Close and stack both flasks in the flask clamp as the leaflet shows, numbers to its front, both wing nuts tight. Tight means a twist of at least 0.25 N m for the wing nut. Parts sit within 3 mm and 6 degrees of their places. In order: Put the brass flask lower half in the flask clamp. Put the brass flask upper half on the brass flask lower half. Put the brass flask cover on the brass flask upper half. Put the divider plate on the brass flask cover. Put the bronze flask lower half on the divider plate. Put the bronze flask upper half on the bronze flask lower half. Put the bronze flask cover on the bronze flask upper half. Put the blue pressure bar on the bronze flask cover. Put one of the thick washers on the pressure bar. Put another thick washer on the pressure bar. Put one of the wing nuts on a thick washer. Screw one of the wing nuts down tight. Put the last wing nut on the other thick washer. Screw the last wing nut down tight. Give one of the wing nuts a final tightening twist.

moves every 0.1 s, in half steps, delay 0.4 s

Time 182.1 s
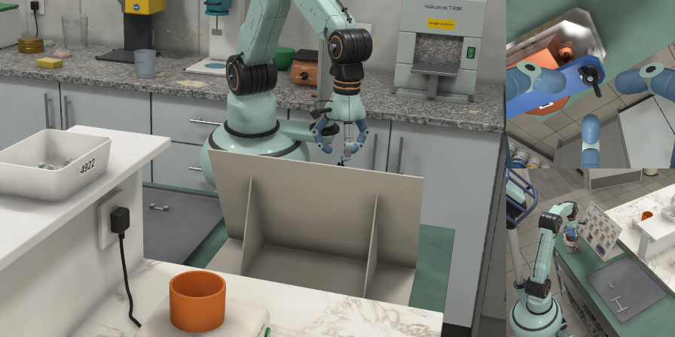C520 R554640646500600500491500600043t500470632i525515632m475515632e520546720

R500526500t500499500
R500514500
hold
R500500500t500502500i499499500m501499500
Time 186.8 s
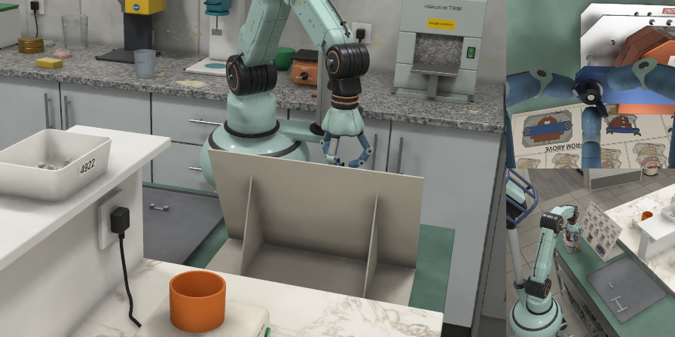C520 R555647646500600500552500414039t500472632i527511632m479513630e521548717

Rt500502500
Rt500500501i500501500
R500486500t500499500
R500464500500498500500
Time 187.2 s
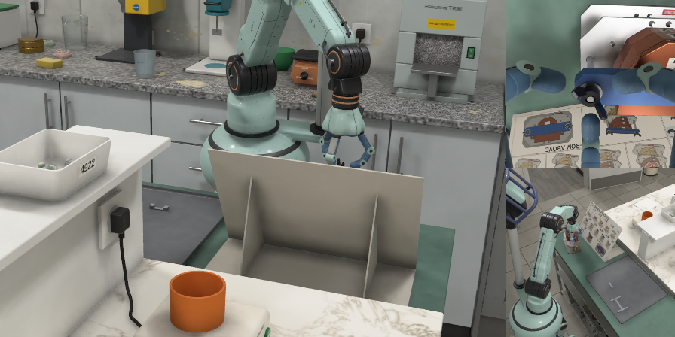C520 R555647646500600500551500414043t500470632i526514632m475515632e521548717

R522458487500482500500
R554470470500456500500
R579486454500436500500
R590496448498426500500
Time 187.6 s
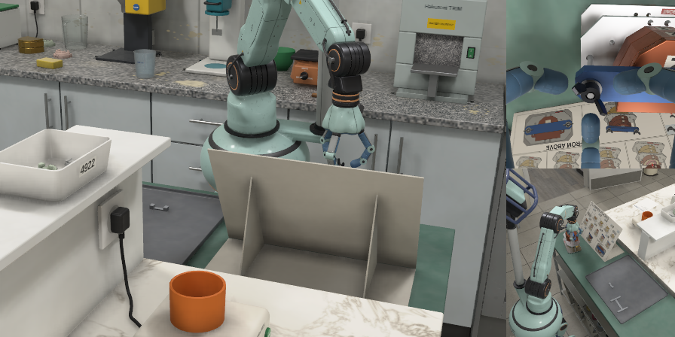C520 R554643646500600500552500414043t500470633i526515632m475515632e520547718

R592500446498422500500
R592502446498422500500
R583502451498430500500
R567502462498446500500
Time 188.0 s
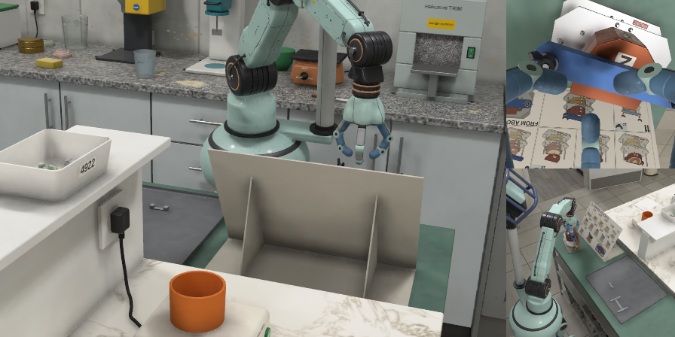C520 R569639637500600500583500444043t500470632i526515633m475515632e529555711

R540502476498466500500
hold
R503500496
hold
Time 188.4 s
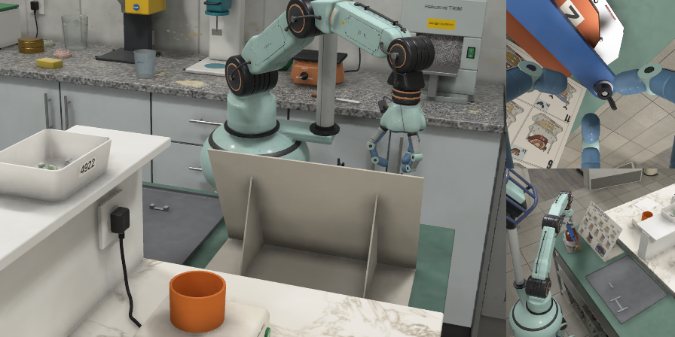C520 R586639627499600500600501491043t500470632i526515633m475515632e542573701

Rt500501500i500499500
R500506500
R500516500500498500500
R500522500
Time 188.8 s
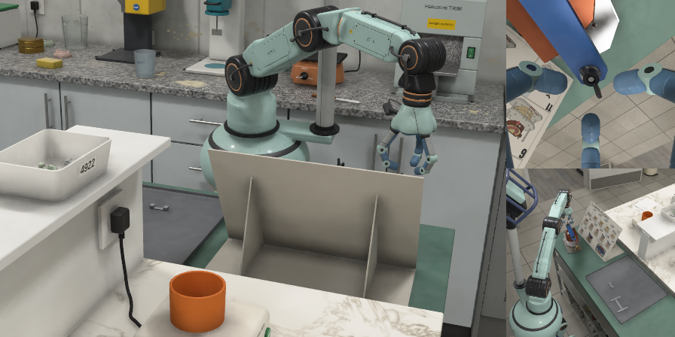C520 R589639626499600500600501497043t500470632i526515633m475515632e544577700

R500524500
R500524500
R500524500
R500516500
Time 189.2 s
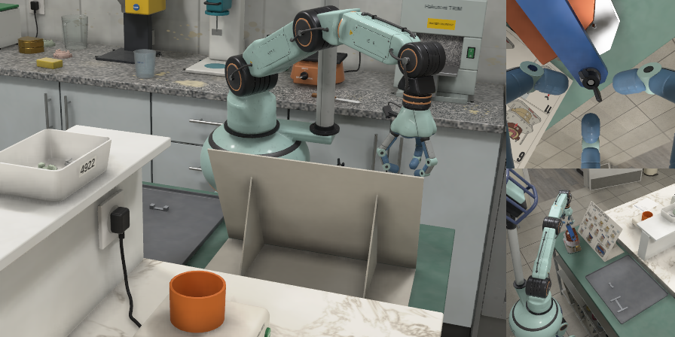C520 R589642626499600500600501498043t500471632i526514632m475515632e544577700

hold
hold
Rt500507500i494497500m506497500
Rt500512500i489495500m510494500
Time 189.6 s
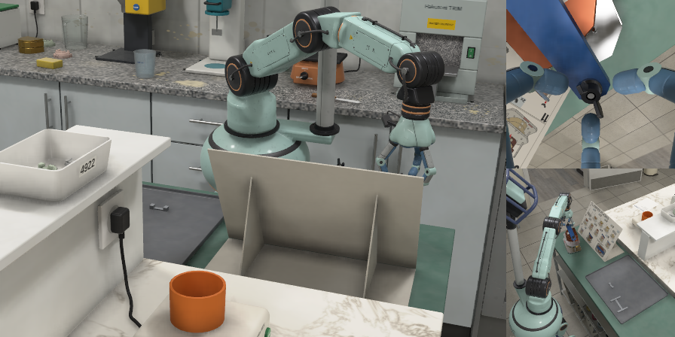C520 R589647626499600500600501498043t500471632i526514632m475515632e544578700

Rt500511500i489494500m510494500
Rt500509500i494497500m506496500
Rt500501498i495497497m505497497
Rt500505495i490494492m511494492
Rt500504495
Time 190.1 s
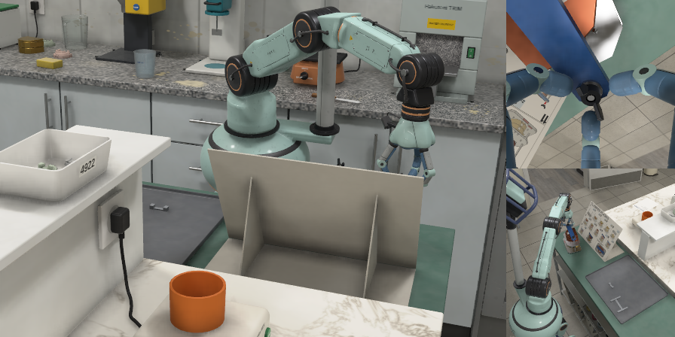C520 R589647626499600499600501498027t500480632i519511633m481511632e544577700

Rt500502498i493496496m507497496
Rt500504498i492496495m508497495
Rt500505497i490495493m510496493
hold
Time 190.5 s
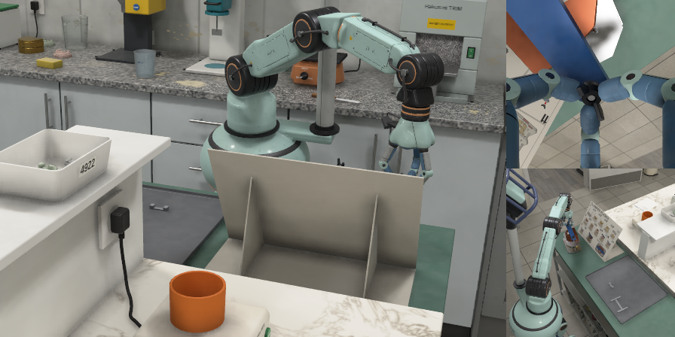C520 R589647626499600500600501498014t500484630i513507630m487507630e544578700

Rt500508496i487493492m513494492
hold
Ri488493493
R498496502t500507496m511495492
Rt500506497i490494494m510496493
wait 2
R498502502500544500500
R498506502500588500500t500504496i491494494m509496493
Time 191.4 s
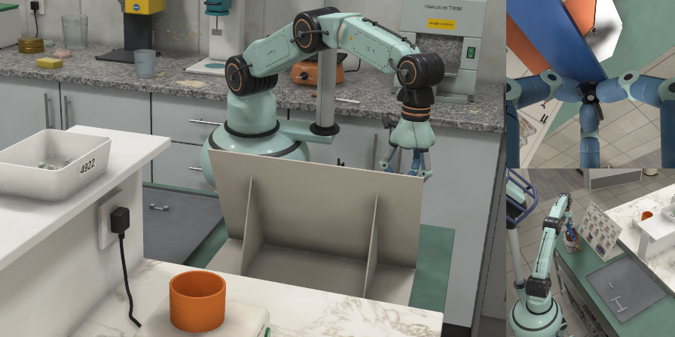C520 R589647626499600500600501498013t500485631i512507631m487506632e544577700

R500506502500604500500t500504497i491495495m507495494
R500506502502606502500t500503498i491496495m506495495
R500504502502606502500t500504498i489496494m506494495
R502504502500608500500t500505497i487495492m506494495
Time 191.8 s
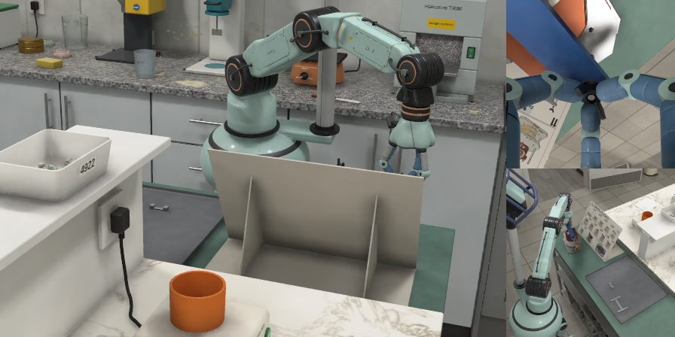C520 R588647625500600500595500467013t500485631i514507632m489507631e544577700

R504504503500608500500t500506496m507495494
R504504503500608500500
R504504501500608502500m506495495
R506504501500608502500
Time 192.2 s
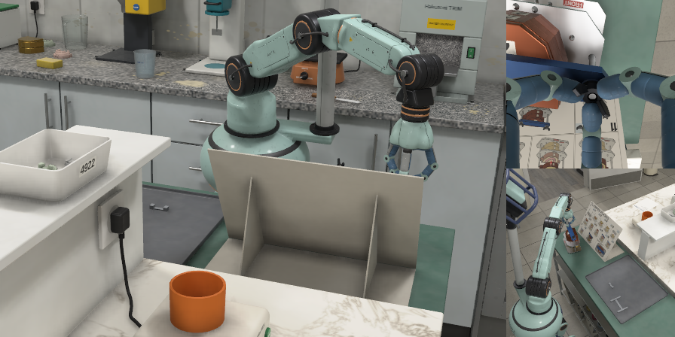C520 R588647625499600500544501410013t500485631i515506632m491507630e544578699

R506504499500608500500
R506504499500608500500
R507504497502608500500
R507504495502608500500
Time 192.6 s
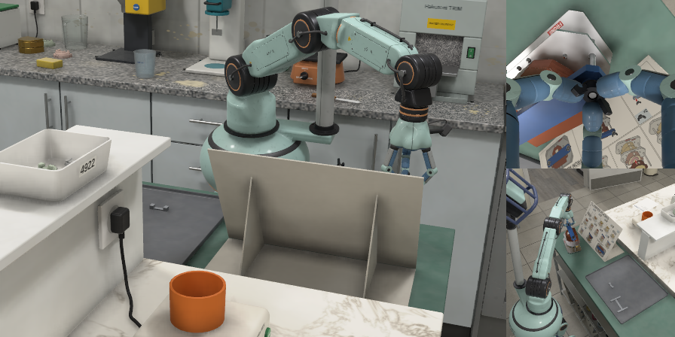C520 R588647626499600500467500406013t500485631i517505632m492507629e543578699

R505504493502610500500
R503504492502610500500i483498491m503495497
R504504490502610500500
R502504490502602500500
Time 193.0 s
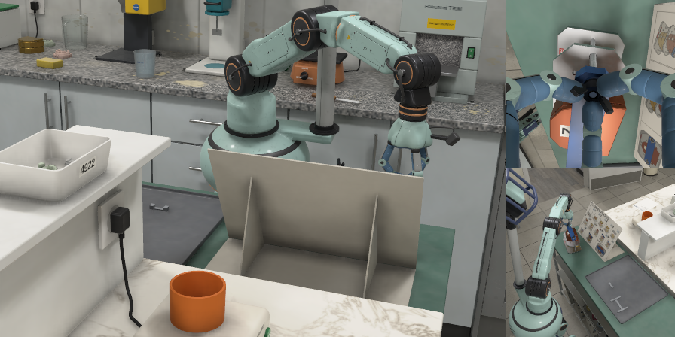C520 R588647627501600500410501456013t500485631i517505632m493506629e543577700

R498504489502566500500
R496506489502528500500t500504497i482497492m503498498
hold
Ri481498492m501500499
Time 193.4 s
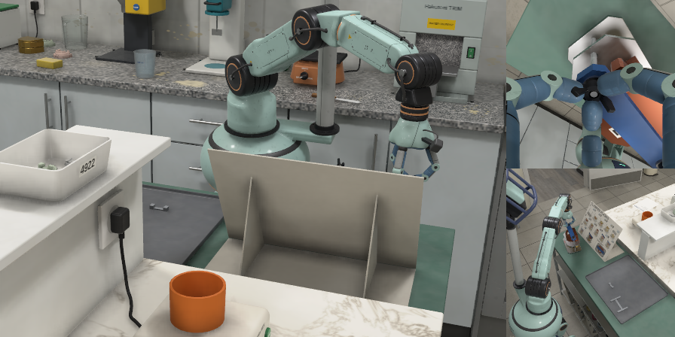C520 R589647627501600500405501531012t500486631i520505633m493504628e543576700

hold
R494504489502500498500t500503497i484495492
R492502489502478498500t500498500i489498495m495503502
R494498489500454498500t500490501i499503498m487508504
R495498491500444498500t500486503i506507500m482511505
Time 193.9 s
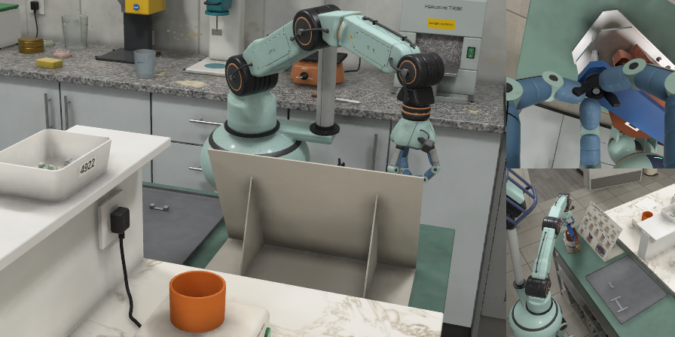C520 R589647627500600499408500540013t500486631i522504633m494503628e544576700

R497498493500446498500t500486503i508508501
R501500496502468498500t500488503i504509501
R502502498502490500500t500496500i501505500
R500500500t500500499
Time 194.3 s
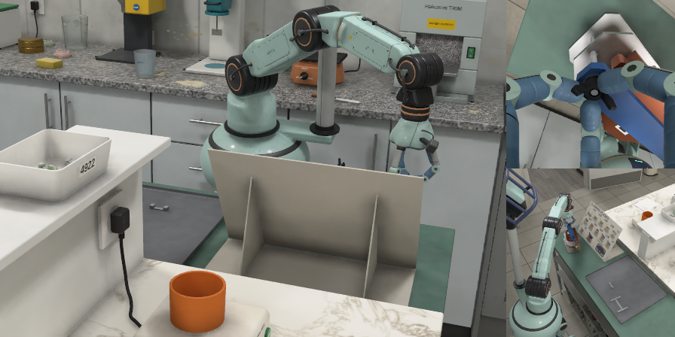C520 R588647626500600500401500517020t500482631i520505631m486508630e543577700

Rt500502498m499500500
Rt500502499
hold
hold
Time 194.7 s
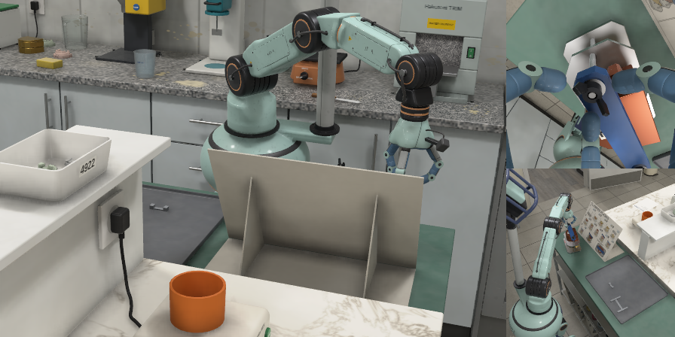C520 R588647626500600501400500497043t500469634i525514632m476514633e543578699

hold
hold
R500502500
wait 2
R502498500
R502480500
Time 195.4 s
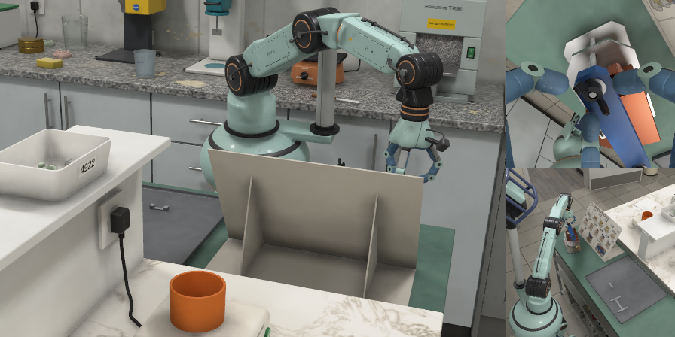C520 R588647626500600501400500497042t500471633i526514632m475514633e543578699

R500458502
R492432511
R486418522
R474422544
R461438564
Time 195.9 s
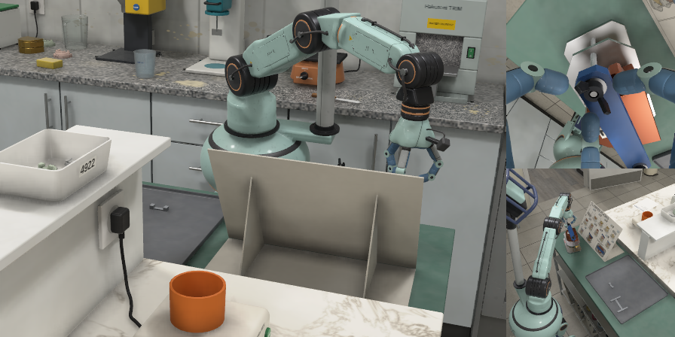C520 R589644626500600501400500497042t500471633i526514632m475514633e543577700

R455446574
R455450574
R463460563
R472472546
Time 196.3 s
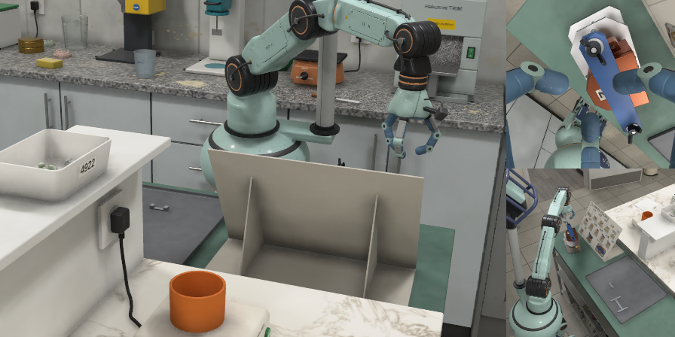C520 R585628633500600500400500497042t500471633i526514632m475514633e537561709

R484486524
hold
hold
hold
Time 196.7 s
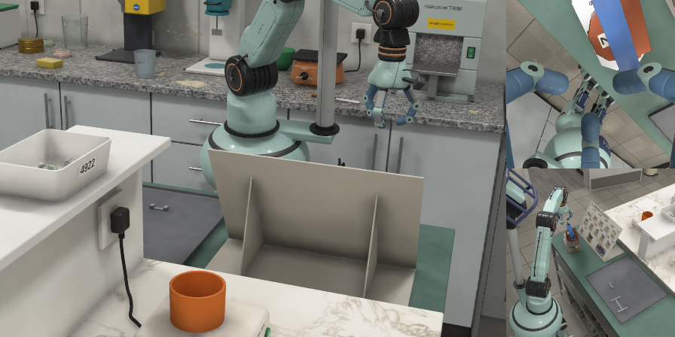C520 R576618648501600500400501497042t500471633i526514632m475514633e528547721

hold
R500498500
hold
hold
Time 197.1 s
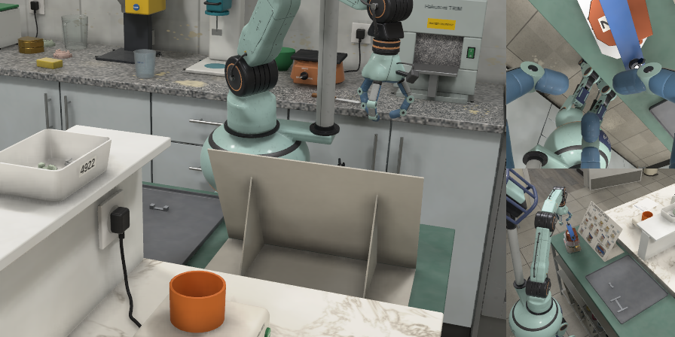C520 R575617650500600500400500497042t500471633i526514632m475514633e527547722

hold
hold
hold
hold
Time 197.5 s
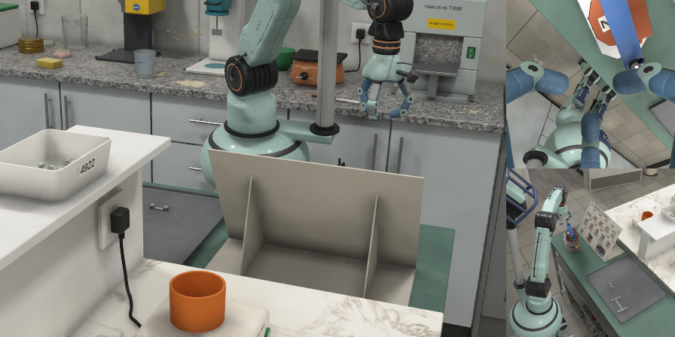C520 R575617650500600501400500497042t500471633i526514632m475514633e527547722

hold
hold
hold
hold
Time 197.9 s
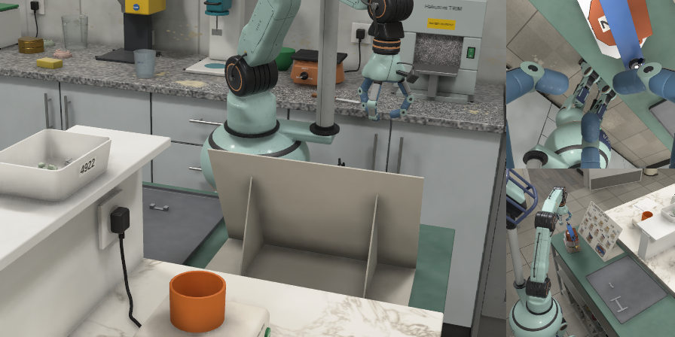C520 R575617650500600501400500497042t500471633i526514632m475514633e528547722

hold
hold
hold
hold
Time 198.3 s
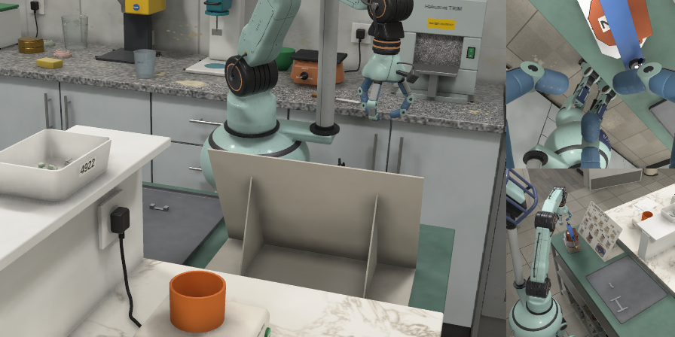C520 R575617650500600501400500497042t500471633i526514632m475514633e528547722

done
